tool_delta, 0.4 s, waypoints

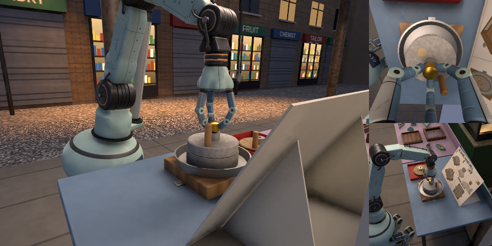R 79 149 595, 0 100 0, 11 0 -99, 26, tips 0 -21 146, 18 11 146, -18 11 146. Base. Camera 1118, 0 24 97, 100 -1 0

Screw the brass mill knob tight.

R499499500500500597485t500514494i482490491m517489491 B500500500
